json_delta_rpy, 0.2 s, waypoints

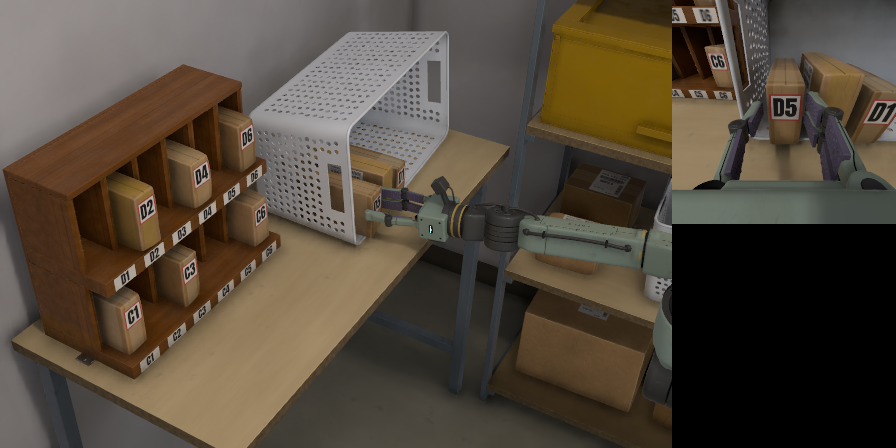R 856 -312 70, 99 8 -12, 8 -100 1, 54. Base. Camera 210 920 1037, 42 -69 -59, -85 -52 1

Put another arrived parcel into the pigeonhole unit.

{"arm": {"position": {"x": 17.8, "y": 2.2, "z": -3.2}, "rotation": {"roll": 0.0, "pitch": 0.1, "yaw": -0.1}}}
